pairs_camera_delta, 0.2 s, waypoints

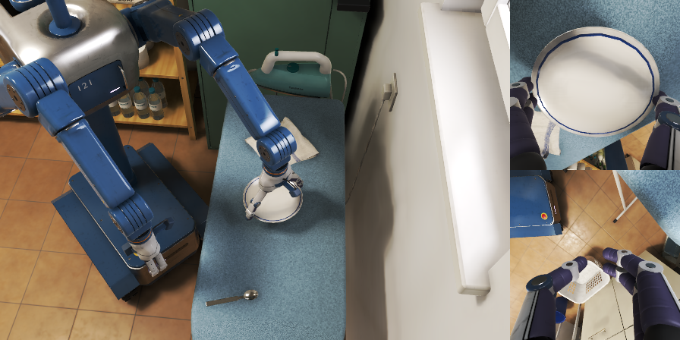R -258 225 1217, 0 57 83, 63 64 -44, 20, tips 0 -19 145, 12 18 146, -12 18 147. L 50 77 1313, 0 56 83, -77 53 -35, 126, tips 0 84 139, 12 -83 140, -12 -84 140. Camera 2063, 0 -57 -82

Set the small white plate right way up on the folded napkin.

R: position x=+0 y=+0 z=+0 grip=+1 thumb thumb_x=+0 thumb_y=-1 thumb_z=+0 index index_x=+0 index_y=-1 index_z=+0 middle middle_x=+0 middle_y=+0 middle_z=+0 | L: position x=+0 y=-2 z=+1 rotation rx=+0.1 ry=+0.0 rz=+0.0 thumb thumb_x=+0 thumb_y=-29 thumb_z=+9 index index_x=+0 index_y=+23 index_z=+8 middle middle_x=+0 middle_y=+23 middle_z=+8
